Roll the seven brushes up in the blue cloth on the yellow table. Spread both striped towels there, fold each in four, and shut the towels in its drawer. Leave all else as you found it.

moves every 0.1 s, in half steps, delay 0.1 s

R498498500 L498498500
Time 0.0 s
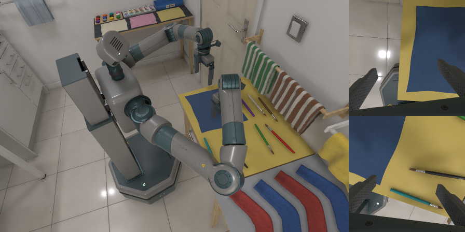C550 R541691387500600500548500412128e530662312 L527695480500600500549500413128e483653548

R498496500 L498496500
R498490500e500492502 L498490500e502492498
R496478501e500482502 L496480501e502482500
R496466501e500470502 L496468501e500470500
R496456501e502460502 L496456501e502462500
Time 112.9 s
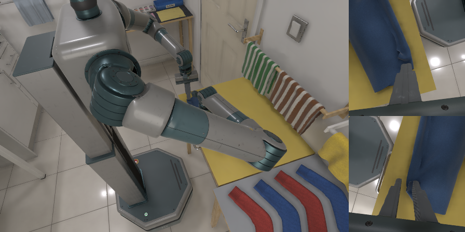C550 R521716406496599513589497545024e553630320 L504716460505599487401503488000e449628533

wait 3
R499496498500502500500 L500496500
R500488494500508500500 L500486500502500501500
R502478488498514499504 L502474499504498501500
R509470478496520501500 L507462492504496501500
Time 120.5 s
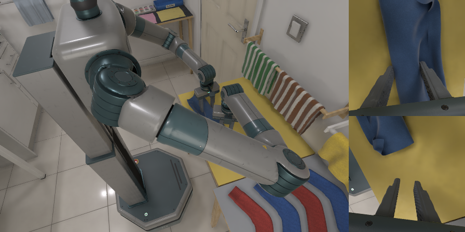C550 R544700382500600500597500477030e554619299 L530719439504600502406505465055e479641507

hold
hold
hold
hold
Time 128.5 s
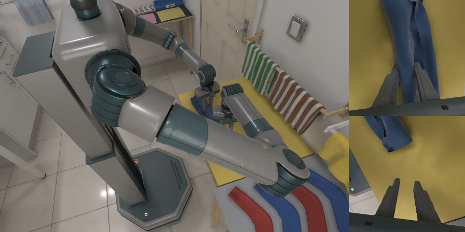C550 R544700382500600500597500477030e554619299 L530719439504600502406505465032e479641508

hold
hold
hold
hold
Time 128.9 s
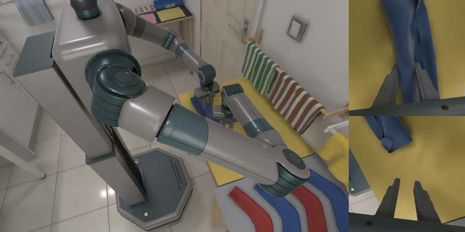C550 R544701382500600500597500477030e554619299 L530719439505600502406505465032e479641508

L498496499
L498492499
L498488499
L498484499
L498482501500500500505
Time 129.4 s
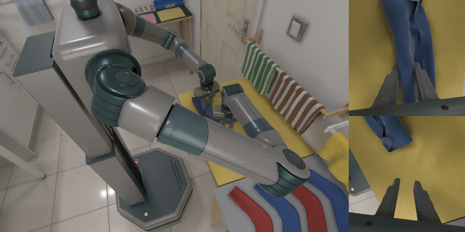C550 R544701382500600500597500477030e554619299 L530718439504600502406505465031e479641508

L498480501
L499480502
L500478500
L499476502
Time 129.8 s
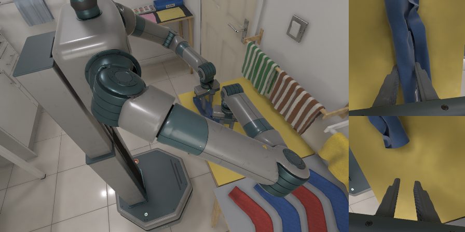C550 R544700382500600500597500477030e554619299 L530715440504600502406505465031e480640508

L498476501
L499474504
R498498499 L499474504
L499472504
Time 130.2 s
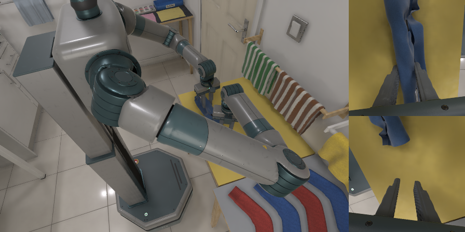C550 R544700382500600500597500477030e554619299 L530711440504600502406505465031e480638509

L498472506
L500470508e509480511
L499470510
L499470510500492500500
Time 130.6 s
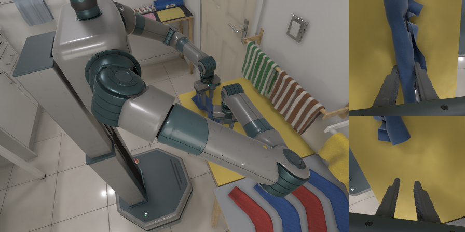C550 R544700382500600500597500477030e554619299 L530708441505600502406505465031e481637511

L498470512500482500500
L500470515500470500500
L499470516500464500500
L501472519498460499500
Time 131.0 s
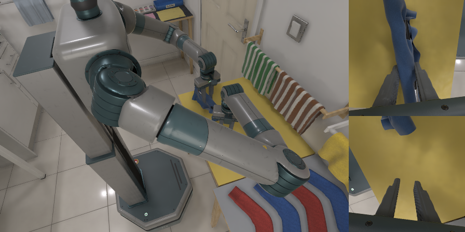C550 R544700382500600500597500477030e554619299 L530703443504600502410505456031e481635512

L501472519498458499500
L500474521498458499500
L499476523500456500500
L500478527499456502500
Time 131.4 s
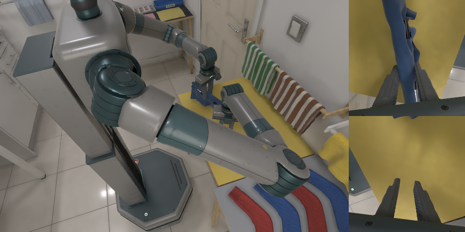C550 R544700382500600500597500477030e554619299 L530699446504600502422504437031e479635514

L500480527498456501500
L501482530498458501500
L500484529498458499500
L500486529498458499500
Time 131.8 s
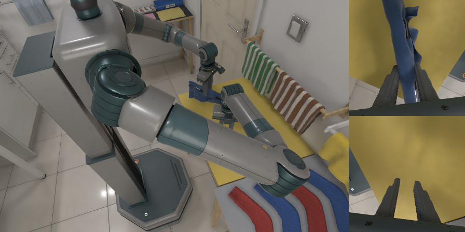C550 R544700382500600500597500477030e554619299 L531696450503600502439503421031e477635515

L499486531500458500500
L499488531500458500500
L499490531500458500500
L500492529498460499500
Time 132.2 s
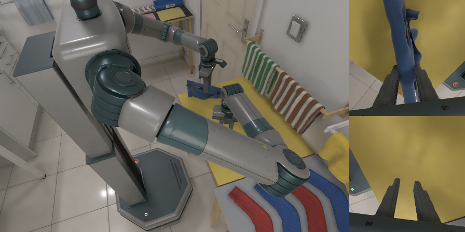C550 R544700382500600500597500477030e554619299 L531695455502600502459503409031e474635517

L500494529498462499500
L501494530498462499500
L500494529499462502500
L500496527499464502500
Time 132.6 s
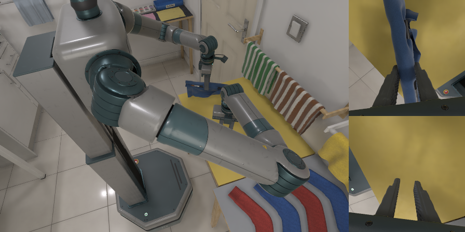C550 R544700382500600500597500477030e554619299 L531694460502600501479502402031e471635519

L499496525499466502500
L499496525500468500500
L497496524500468500500
L497498522500470500500
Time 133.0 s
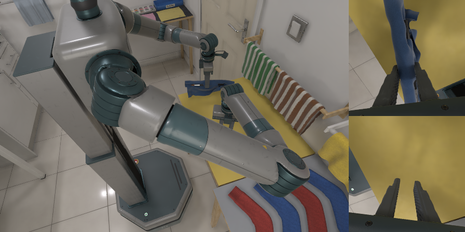C550 R544700382500600500597500477030e554619299 L531694464500600501497501400031e468635520

L497498522498470499500
L498498520498472499500
L499498518498474499500
L499498518500476500500
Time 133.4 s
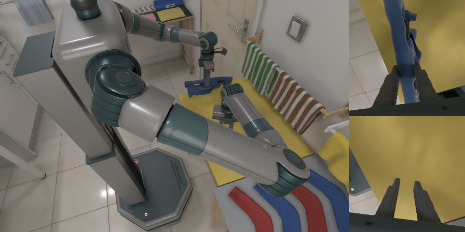C550 R544700382500600500597500477030e554619299 L531694468500600500513500401031e466636521

L499498516500478500500
L497498516500480500500
L498498512500482500500
L498498508
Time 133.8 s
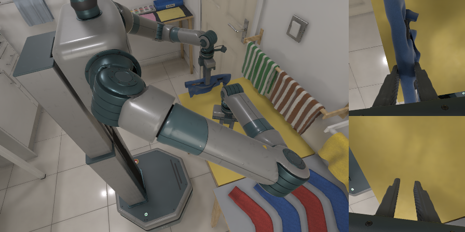C550 R544700382500600500597500477030e554619299 L531694471500600500526500403031e464636522

hold
L498498501
hold
hold
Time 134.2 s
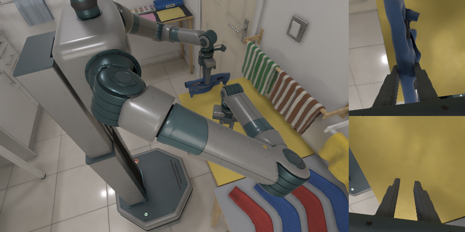C550 R544700382500600500597500477030e554619299 L531694471500600500528500404031e463636522

hold
hold
hold
hold
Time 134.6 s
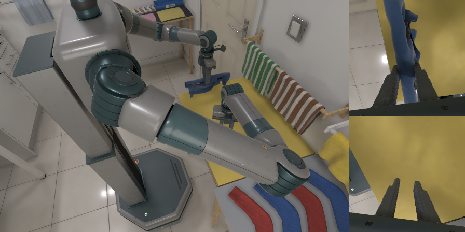C550 R544700382500600500597500477030e554619299 L531694471500600500528500404031e463636522

hold
hold
hold
hold
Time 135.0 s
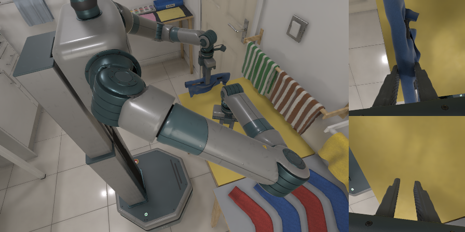C550 R544700382500600500597500477030e554619299 L531694471500600500528500404031e463636522

hold
hold
hold
hold
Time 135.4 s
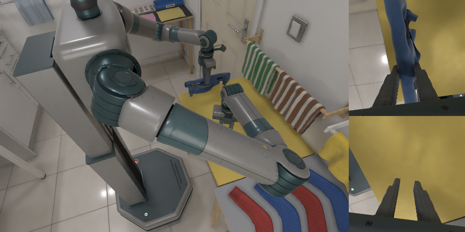C550 R544700382500600500597500477030e554619299 L531694471500600500528500404031e463636522

hold
hold
hold
hold
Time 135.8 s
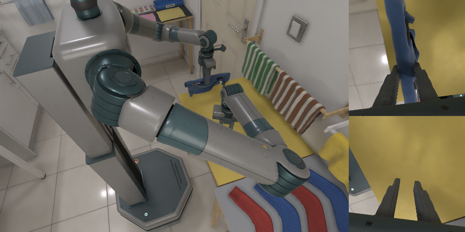C550 R544700382500600500597500477030e554619299 L531694471500600500528500404031e463636522

hold
hold
hold
hold
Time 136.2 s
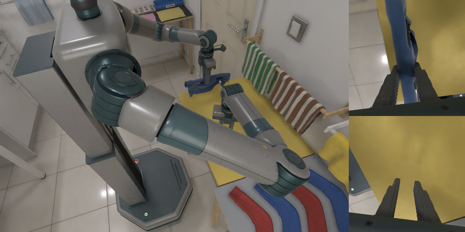C550 R544700382500600500597500477030e554619299 L531694471500600500528500404031e463636522

hold
hold
hold
hold
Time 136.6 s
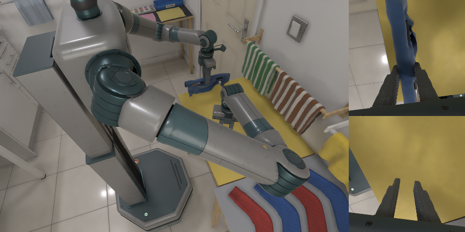C550 R544700382500600500597500477030e554619299 L531694471500600500528500404031e463636522

hold
hold
hold
hold
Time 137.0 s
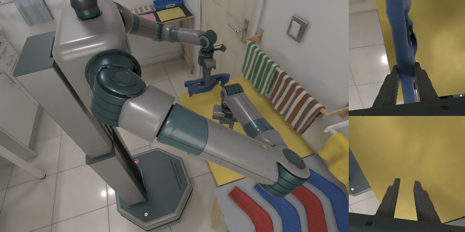C550 R544700382500600500597500477030e554619299 L531694471500600500528500404031e463636522

hold
hold
hold
hold
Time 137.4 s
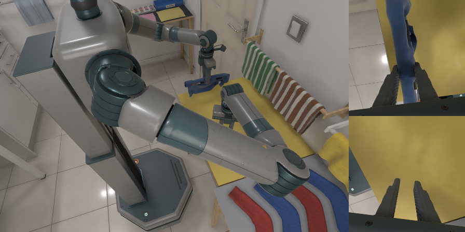C550 R544700382500600500597500477030e554619299 L531694471500600500528500404031e463636522

hold
hold
hold
hold
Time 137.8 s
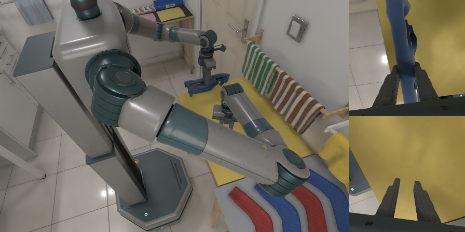C550 R544700382500600500597500477030e554619299 L531694471500600500528500404031e463636522

hold
hold
hold
hold
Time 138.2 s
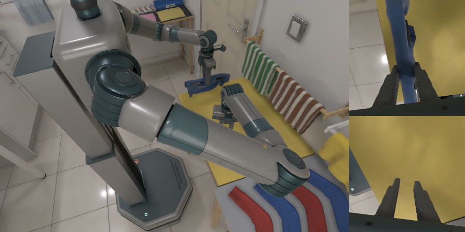C550 R544700382500600500597500477030e554619299 L531694471500600500528500404031e463636522

hold
hold
hold
hold
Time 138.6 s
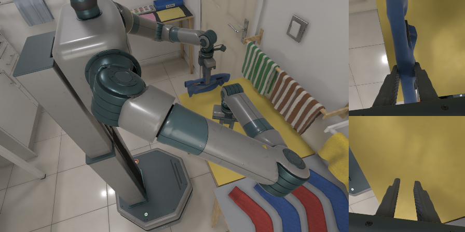C550 R544700382500600500597500477030e554619299 L531694471500600500528500404031e463636522

hold
hold
hold
hold
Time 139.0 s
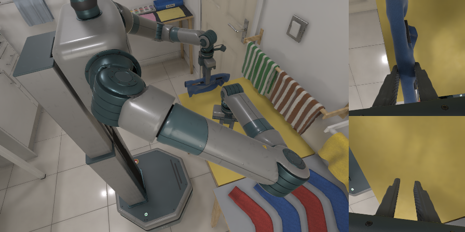C550 R544700382500600500597500477030e554619299 L531694471500600500528500404031e463636522

hold
hold
hold
hold
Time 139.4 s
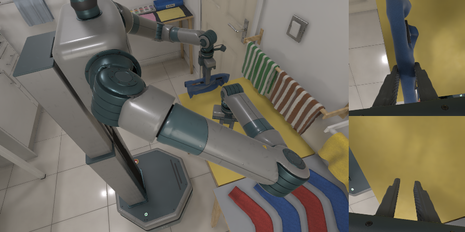C550 R544700382500600500597500477030e554619299 L531694471500600500528500404031e463636522

hold
hold
hold
hold
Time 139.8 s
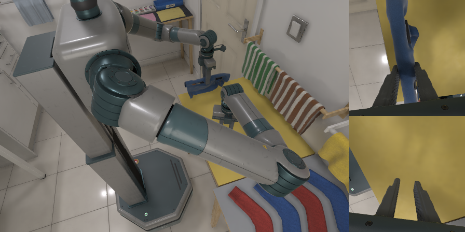C550 R544700382500600500597500477030e554619299 L531694471500600500528500404031e463636522

R499498496500506500500 L501498490
R502496494500512500500 L504498478
R503496490500520500500 L508498467
R504496487500524500500 L510498459
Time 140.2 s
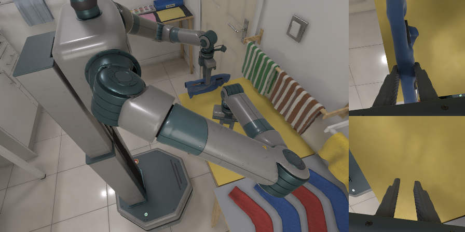C550 R544700382500600500596500473030e554620299 L531694470500600500528500404031e464636522

R505496485500530500500 L513498450e538510472
R507496485500532500503 L515498444
R507496483500536500500 L516498440
R508494481500538500496 L517500436
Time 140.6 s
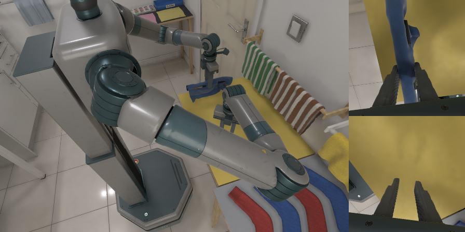C550 R545700380500600500591500459033e553620297 L534694462500600500528500404031e469638518

R508494480500542500500 L518502432e549504461
R508494480500544500500 L521504431e555494464
R508494480500544500500 L521504429e555494462
R508494480500544500500 L521504429e551502457
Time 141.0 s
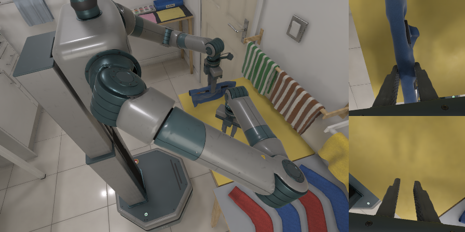C550 R547699377500600500579501439029e552621293 L537695452500600500528500404031e476640512

R508494480500544500500 L519506430e546510451
R506494479500546500503 L518508432
R508494480500544500500 L518510434
R508496481498542499495 L516512440
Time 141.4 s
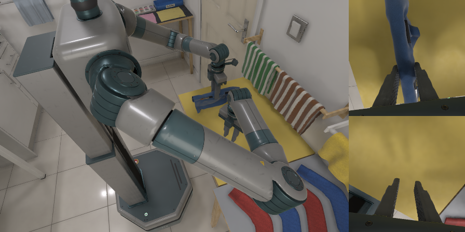C550 R548699374499600500563501422032e550622290 L540696441500600500528500404031e484640505

R508496481499540498500 L514516448
R507496483498538499500 L513516452
R505496485500534500500 L510518461
R504494487500530500500e495496488 L507516469
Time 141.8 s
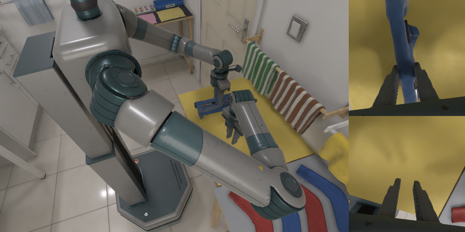C550 R550698371500600500544500410027e548623287 L543699433500600500528500404031e488643498

R503494489500526500500 L503516482
R503496490500522500500 L500514494
R502496492500516500500 L496516505
L495516509
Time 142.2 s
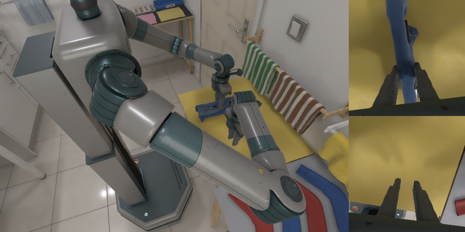C550 R551698369500600500531500405027e547622285 L544701430500600500528500404031e489644494

L494520513
R498498501 L493522517
L492524519
L494524521
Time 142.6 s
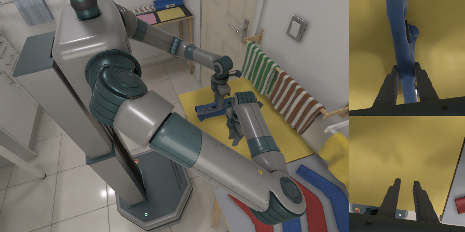C550 R551698369500600500528500404027e547622284 L543705432500600500528500404031e487645495

L494524521
L493524523
L491526522
L491526524
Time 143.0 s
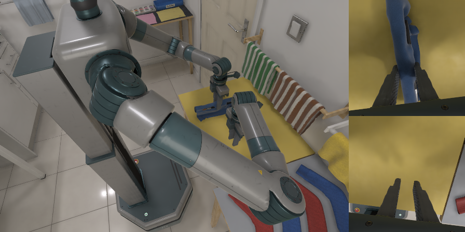C550 R551698369500600500528500404027e547622284 L543709435500600500528500404031e485646497

L491526522
L491526522
L492524520
L494524519
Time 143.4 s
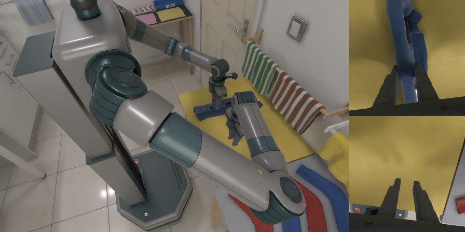C550 R551698369500600500529500404027e547622284 L541713438500600500528500404031e482647499

L495522517
L493520515
L494516513
L495514511
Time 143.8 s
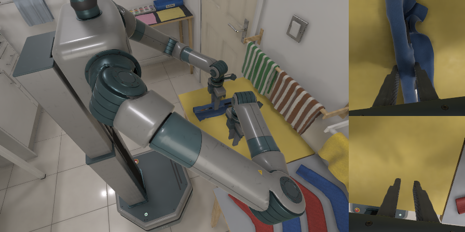C550 R551698369500600500529500404027e547622284 L541717441500600500528500404031e480648500

hold
hold
hold
hold
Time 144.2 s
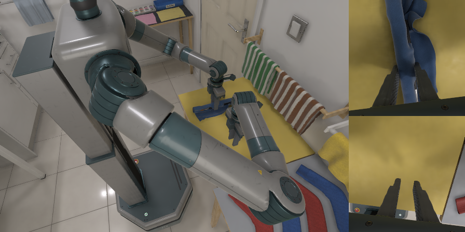C550 R551698369500600500529500404027e547622284 L540718442500600500528500404031e479648500

hold
hold
hold
hold
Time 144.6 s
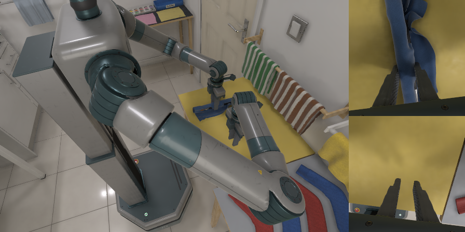C550 R551698369500600500529500404027e547622285 L541718442500600500528500404031e479648500

hold
hold
hold
hold
